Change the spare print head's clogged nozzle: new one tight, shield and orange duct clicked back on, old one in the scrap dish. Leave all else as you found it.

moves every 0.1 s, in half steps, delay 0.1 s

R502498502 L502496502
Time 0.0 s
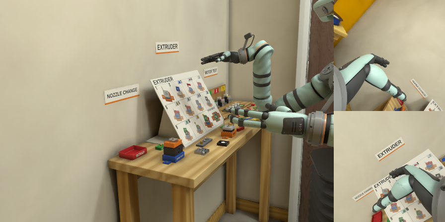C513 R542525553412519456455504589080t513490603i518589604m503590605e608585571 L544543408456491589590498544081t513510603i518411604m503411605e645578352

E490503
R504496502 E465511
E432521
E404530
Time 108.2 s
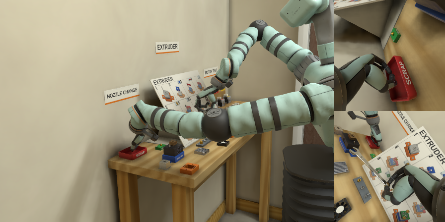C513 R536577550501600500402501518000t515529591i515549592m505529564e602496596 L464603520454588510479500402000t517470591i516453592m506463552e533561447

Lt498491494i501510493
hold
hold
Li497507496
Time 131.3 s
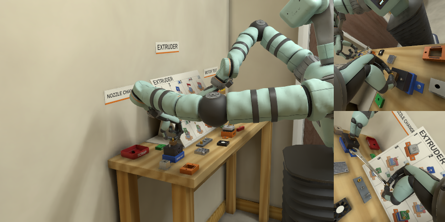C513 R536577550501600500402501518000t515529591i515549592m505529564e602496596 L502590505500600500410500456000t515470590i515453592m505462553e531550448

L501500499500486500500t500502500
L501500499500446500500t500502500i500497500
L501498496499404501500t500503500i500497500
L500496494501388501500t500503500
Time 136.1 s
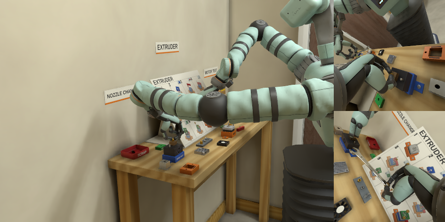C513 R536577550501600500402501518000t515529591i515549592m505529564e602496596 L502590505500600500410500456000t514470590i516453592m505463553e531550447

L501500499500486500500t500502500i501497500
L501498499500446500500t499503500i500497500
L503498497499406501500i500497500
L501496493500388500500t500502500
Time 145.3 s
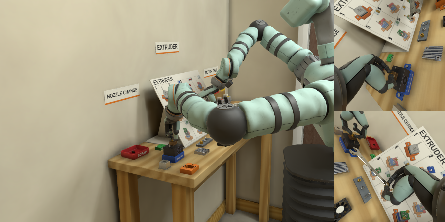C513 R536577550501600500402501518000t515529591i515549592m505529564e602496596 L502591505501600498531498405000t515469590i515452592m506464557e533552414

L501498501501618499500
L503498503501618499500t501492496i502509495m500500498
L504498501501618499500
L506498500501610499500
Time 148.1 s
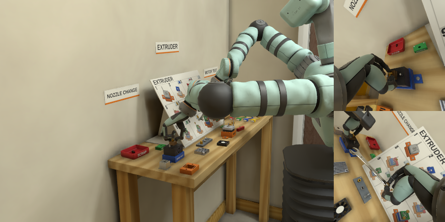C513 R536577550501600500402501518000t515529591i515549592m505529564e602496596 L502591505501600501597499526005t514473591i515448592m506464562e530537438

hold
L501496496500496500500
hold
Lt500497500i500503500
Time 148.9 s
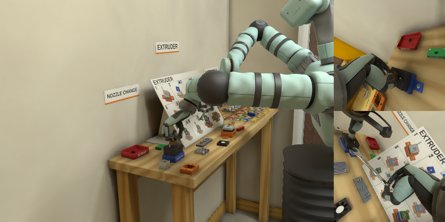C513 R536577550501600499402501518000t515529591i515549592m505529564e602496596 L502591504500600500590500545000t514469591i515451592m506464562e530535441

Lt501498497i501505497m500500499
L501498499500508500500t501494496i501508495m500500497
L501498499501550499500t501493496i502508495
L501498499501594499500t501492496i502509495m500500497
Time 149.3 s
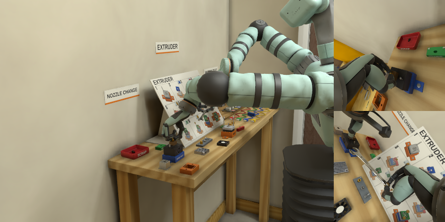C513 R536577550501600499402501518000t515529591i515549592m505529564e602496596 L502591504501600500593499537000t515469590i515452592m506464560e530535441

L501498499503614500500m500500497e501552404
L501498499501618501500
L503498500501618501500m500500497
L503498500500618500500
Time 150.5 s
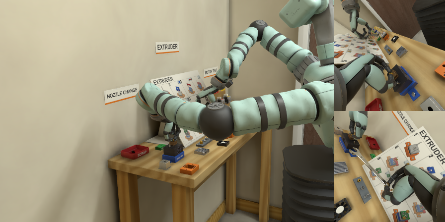C513 R536577550501600500402501518000t515529591i515549592m505529564e602496596 L501591505501600500435501424000t514469590i516452592m506463553e530554430

L506498500501566501500
L504498499499524501500
hold
hold
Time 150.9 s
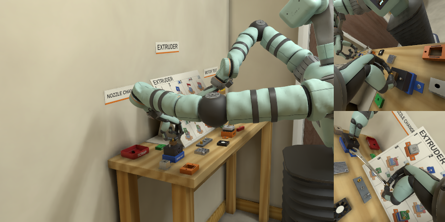C513 R536577550501600500402501518000t515529591i515549592m505529564e602496596 L502591505501600501410501456000t514470590i516453592m506463553e531550447

L503498497499498501500t501494497i500507496
Lt500498499i500502499
L504498499500494500500t500501500i500499500
L503498497500484500500t500501500
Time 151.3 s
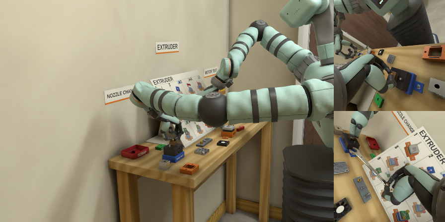C513 R536577550501600500402501518000t515529591i515549592m505529564e602496596 L502591505500600500411500455000t514470590i516453592m506463553e531550447

L501498496500446500500t500502500i500497500
L501498496500406500500t500503500i500497500
L501498496500388500500
L501496496500384500500
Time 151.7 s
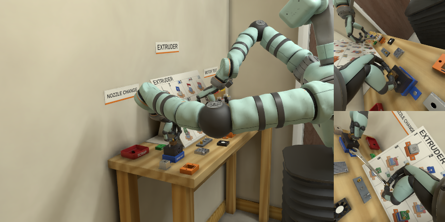C513 R536577550501600499402501518000t515529591i515549592m505529564e602496596 L502591505500600499444499417004t514473590i516450592m506463553e530554434

L500496497501384501500t500499500
L501496499501384501500t500499500
L503496497501384501500i500499500m500500501
L503496497501386501500m500501503
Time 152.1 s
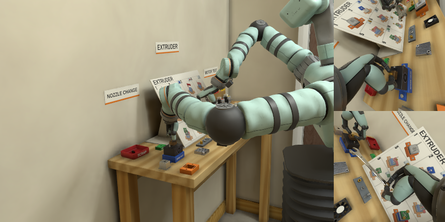C513 R536577550501600500402501518000t515529591i515549592m505529564e602496596 L501591504501600498529498404004t514473590i516449592m506463553e532551415

L504496499501386501500m500501504
L503496500501384501500
L503496500501382501500
L503496500500384500500m500500501
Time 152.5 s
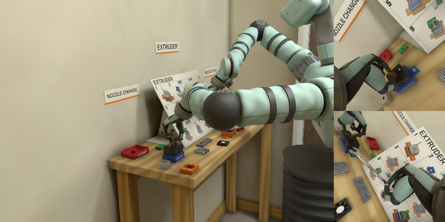C513 R536577550501600500402501518000t515529591i515549592m505529564e602496596 L502591504501600500592499462004t514472590i516448592m506464557e531544418

L503496500499384501500t500501500i499500500m500500502
L503496500497392500500m500500503
L503494500497432500500m500500503
L504494499499476501500
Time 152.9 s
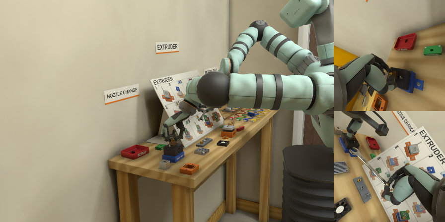C513 R536577550501600500402501518000t515529591i515549592m505529564e602496596 L502591504501600501592499540004t514473590i515448592m506464559e530535438

Lm500500502
hold
hold
hold
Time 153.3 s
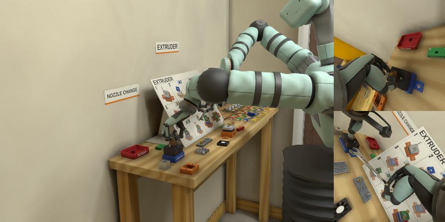C513 R536577550501600500402501518000t515529591i515549592m505529564e602496596 L502591504500600500590500545005t514473590i515448592m506464561e530533441

L500498500t500495501i500505500m499499501
hold
Li500505500
Lt500501500i500501500
Lt501498498i501503498m500500499
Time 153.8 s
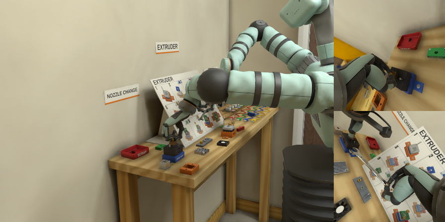C513 R536577550501600500402501518000t515529591i515549592m505529564e602496596 L502591504500600500590500545000t514470591i515452592m505463562e530534441

L503498500500508500500t501495496i501507496m500500497
L503498500500550500500t501492495i502509495
L501498499501594499500t501493496m500500497
L501498499501614499500t501492496i502509495m500500497
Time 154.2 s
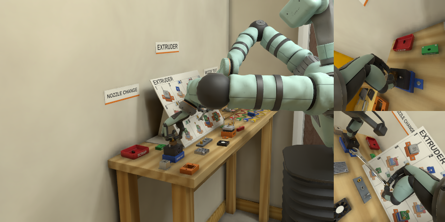C513 R536577550501600499402501518000t515529591i515549592m505529564e602496596 L502591505501600500598499520000t514469590i516452592m505463560e530536437

L501498499500618500500e509544410
L501498499500618500500m500500497
L503498500501618501500
L501498501503618500500
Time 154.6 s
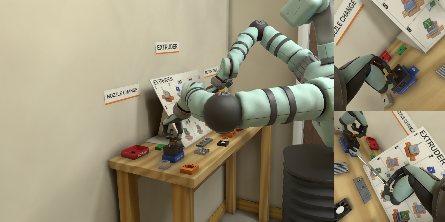C513 R536577550501600500402501518000t515529591i515549592m505529564e602496596 L502591505502600499577498436000t515469590i517452592m505463556e531545418

L501498501503618500500m501500498
L501498501503616500500
L501498501503616500500
L503498503501618499500m500499499
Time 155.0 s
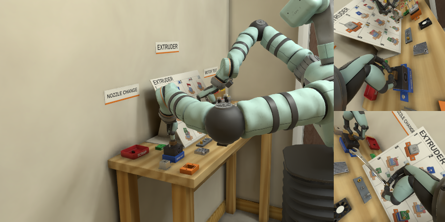C513 R536577550501600500402501518000t515529591i515549592m505529564e602496596 L501591505501600499498499400000t515469590i517452592m506463554e532551416

L504498501500620500500
L504498501503618500500
L504498501503610500500
L506498500500568500500
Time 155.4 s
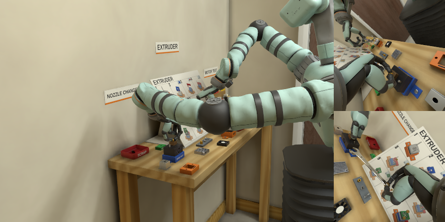C513 R536577550501600500402501518000t515529591i515549592m505529564e602496596 L501591505501600501415501447000t515469590i517452592m506462553e531551444

L506498500499524501500
hold
hold
Lt501496499i500505498
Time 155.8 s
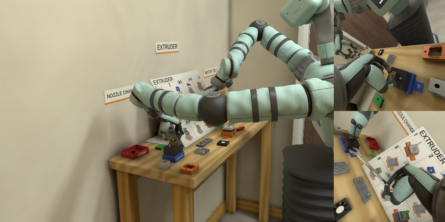C513 R536577550501600500402501518000t515529591i515549592m505529564e602496596 L502591505501600500410501456000t515470590i517453592m506462553e531550448

L504498499500498500500t501500500i500501500
L504498499500496500500t500501500i500499500e501510504
L501498499500486500500t500502500i500498500e500516494
L501498499499450501500t500502500i500497500
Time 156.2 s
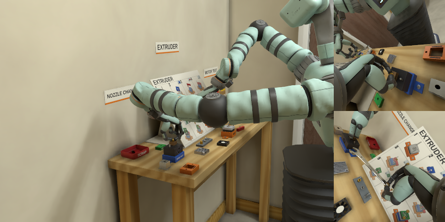C513 R536577550501600499402501518000t515529591i515549592m505529564e602496596 L502591506501600500412500453001t515471590i517452592m506462553e531551447

L501498496499412501500t500502500i500497500
L501498493501394501500t500502500
L500496494501390501500
L501496496501392501500t500500499i500499500
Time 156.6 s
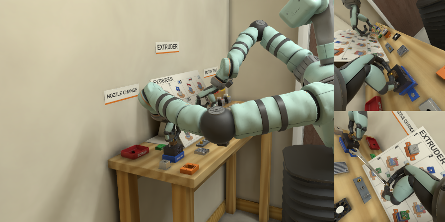C513 R536577550501600500402501518000t515529591i515549592m505529564e602496596 L501591505500600499459499409005t515473590i517449592m506462553e531556429

L501498499503392500500t500499500i500498500m500501502
L501498499503392500500i499499500m500501504
L503498497500392500500t500500501m500501506
L503496497500392500500
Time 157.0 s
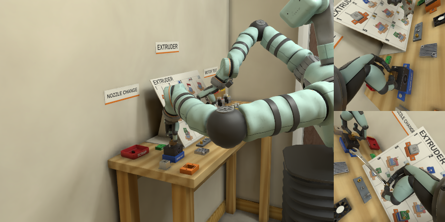C513 R536577550501600500402501518000t515529591i515549592m505529564e602496596 L501591505501600499540499408004t515473590i516448591m506463556e533553414

L501496499501400501500i499499500
L500496500503438503500
L500496500501478501500i499500500m500500501
Lm500500502
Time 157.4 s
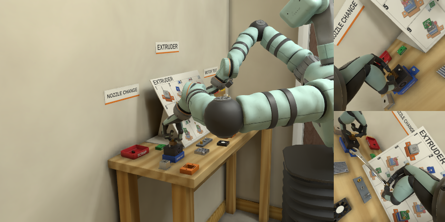C513 R536577550501600499402501518000t515529591i515549592m505529564e602496596 L501591505500600500584500445005t515473590i515447592m506464559e532548417

hold
Lt500498500i500503500m500500502
L504496499t500495500i501505500
Lt500496500
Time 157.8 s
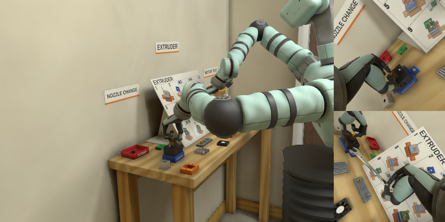C513 R536577550501600500402501518000t515529591i515549592m505529564e602496596 L501591504500600500584500446003t515472590i515449592m506464562e531548417

L503496500t500497500i501505500
Lt500502500i500501500
Lt500499498i500503498
L503498500500508500500t501495497i501506496m500500498
L503498500499548499500t501492496i502508495m500500497
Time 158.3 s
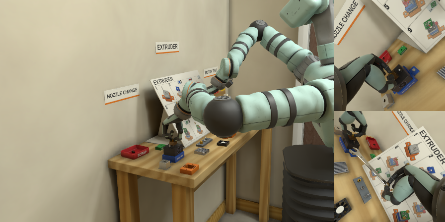C513 R536577550501600500402501518000t515529591i515549592m505529564e602496596 L502591505500600500584500446000t515470590i515452592m506464562e531548417

L503498500499590499500
L503498500500608500500t501492496i501509495m500500497e507532490
L503498500503612500500m500500497
L503498500501614499500
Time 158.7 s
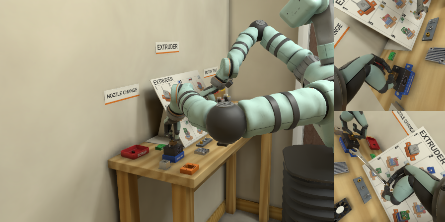C513 R536577550501600500402501518000t515529591i515549592m505529564e602496596 L501591505501600499541498409000t515469590i516452592m506464559e533551414

L501498501500614500500m500500497
L503498503501614499500
L504498501503606500500
L504498501501566501500m500500498
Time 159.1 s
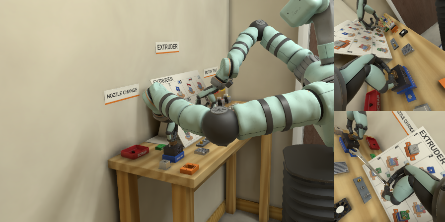C513 R536577550501600500402501518000t515529591i515549592m505529564e602496596 L502591505501600499457500410000t515470590i515452592m506463555e531555427

L504498501499522501500
hold
Lm500499499
Lt500493497i501506496
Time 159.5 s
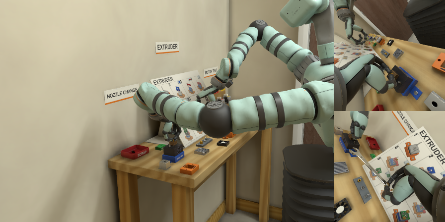C513 R536577550501600500402501518000t515529591i515549592m505529564e602496596 L502591505501600501433501426000t516470590i515453592m506463554e531554435

Lt500498499i500502499
Lt500501500i500499500m500501501
Lt500501500i500498500
Lt500502500i500497500
Lt500503500i500497500
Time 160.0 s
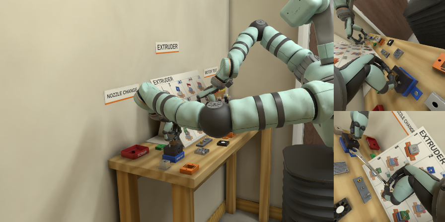C513 R536577550501600500402501518000t515529591i515549592m505529564e602496596 L502591506500600500433500426001t516471590i515452592m506464554e531554435

Lt500504500i499497500
Li499496500m500500501
Lt499501500m500500504
Lm500500505
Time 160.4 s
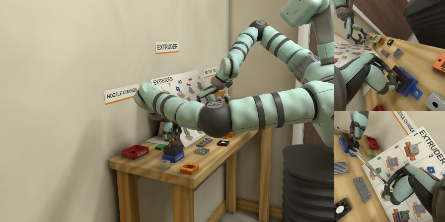C513 R536577550501600500402501518000t515529591i515549592m505529564e602496596 L502591506500600500433500426007t515475590i515448592m506464554e531554435

Lm500500505
Lm499500505
L503492497
L501474496
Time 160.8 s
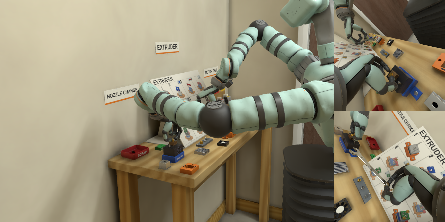C513 R536577550501600500402501518000t515529591i515549592m505529564e602496596 L502591505500600500433500426007t515475590i515446592m505464561e531554435

L494456494
L472450480500498500500
L449454463500494500500
L441462457500492500500
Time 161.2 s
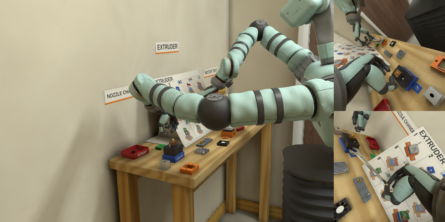C513 R536577550501600500402501518000t515529591i515549592m505529564e602496596 L497582502500600500434500425007t515475590i515446592m505464562e530549435

R499498496 L442470459500494500500e503476537
R485502487500506500500 L458478469499496501500e504486541
R466506474500514500500 L476488479499496501500e504492533
R446512460500522500500 L490494487e503494520
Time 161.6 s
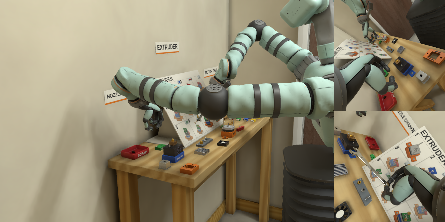C513 R533578548501600500402501522000t515529591i515549592m505529564e600496594 L486577494501600500437500422007t515475590i515446592m505464562e530544441

R434516450500526500500 Le501498513
R438524452501520501500
R448528459500514503500
R466526474499504501500
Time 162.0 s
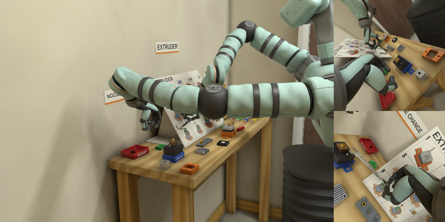C513 R519583538501600500407501537000t515529591i515549592m505529564e585497579 L484577493500600500438500422007t515475590i515446592m505464562e530544442

R485522487
R496512496
R501500499500498503500
hold
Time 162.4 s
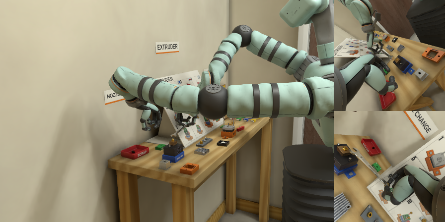C513 R515587535501600499407501538000t515529591i515549592m505529564e579501574 L484577494500600500438500422007t515475590i515446592m505464562e530544442

hold
R501498501
hold
L506496500
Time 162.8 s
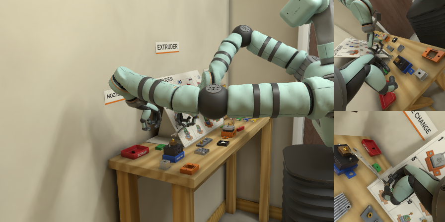C513 R515587535500600500407501537000t515529591i515549592m505529564e579502574 L484577493500600500438500422007t515475590i515446592m505464562e530544442

hold
L507496499
hold
hold
hold
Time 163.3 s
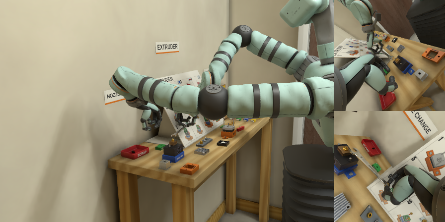C513 R515587535500600500407501537000t515529591i515549592m505529564e579502574 L485577494500600500438500422007t515475590i515446592m505464562e530544442

Lt500500502i500499502m500499501
Lt500506508i499492509m500499510
Lt500519514i500479514m499488530
Lt500529512i500471510m498469540
Lt499529505i503475502m498451531
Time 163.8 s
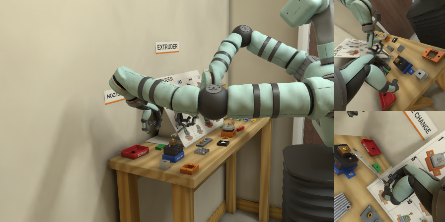C513 R515587535500600500407501537000t515529591i515549592m505529564e579502574 L485577494500600500438500422039t515491604i514425606m504454591e530544442

Lt498519499i504486498m500462514
Lm500476502
Lt499504499m501488499
Lm500493500
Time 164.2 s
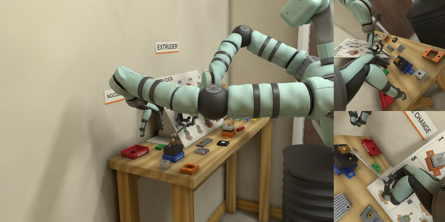C513 R515587535500600500407501537000t515529591i515549592m505529564e579502574 L485577494500600500438500422081t513510603i517414605m503415605e530544442

hold
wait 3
R496500499500496497500
R490502499501492496500
R493504499501492496500
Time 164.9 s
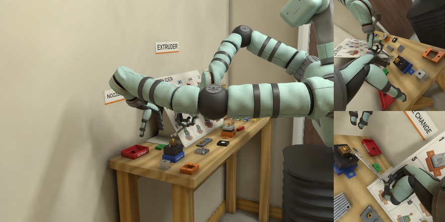C513 R515587535502600500407502536000t515529591i515549592m505529564e579502574 L485577494500600500438500422081t513511603i518414605m503410605e530544442

R497504497
R500500497
hold
hold
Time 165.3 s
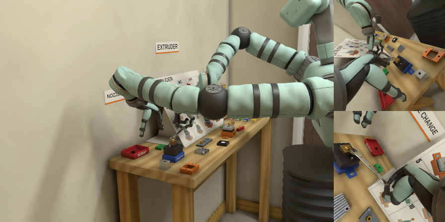C513 R513589535504600501406503533000t515529591i515549592m505529564e578504574 L485577494500600500438500422081t513511603i518414605m503410605e530544442

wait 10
R501498499500498500500
R501498496
R503498494500498500500
R501496493
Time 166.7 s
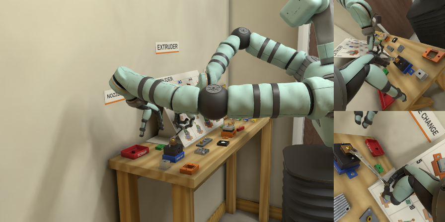C513 R513589534504600501405503532000t515529591i515549592m505529564e578504573 L485577494500600500438500422081t513511603i518413605m503410605e530544442

R501498493
R501498493
R501498493
R503498492
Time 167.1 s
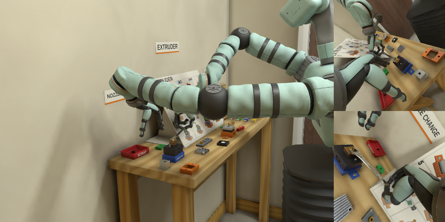C513 R513589533504600501405503531000t515529591i515549592m505529564e577504572 L485577494500600500438500422081t513511603i518413605m503410605e530544442

R501500493
R501500496
R503498497
hold
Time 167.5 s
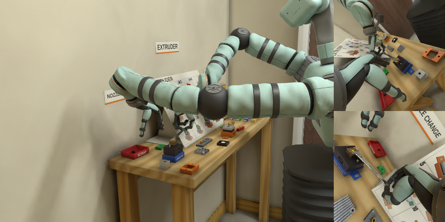C513 R513590531504600501405503531000t515529591i515549592m505529564e576504571 L485577494500600500438500422081t513511603i518412605m503410605e530544442

hold
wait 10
R503496497500502500500
R504496496500504500500
R509496494500508500500
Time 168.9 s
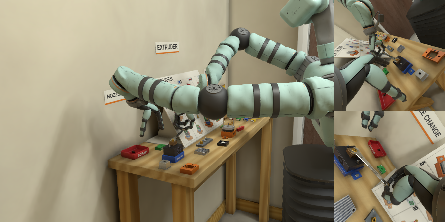C513 R513590531504600501406503533000t515529591i515549592m505529564e576504571 L485577494500600500438500422081t513511603i518412605m503410605e530544442

R514496492500512500500
R517496489500516500500
R518496487500520500500
R521496485500522500500
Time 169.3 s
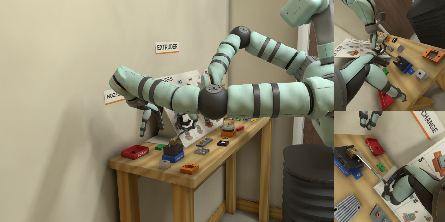C513 R516590530504600500409503542000t515529591i515549592m505529564e576503568 L485577494500600500438500422081t513511603i518412605m503410605e530544442

R523496483500524500500
R524496482500526500500
R524498479500528500500
R523496477500528500500
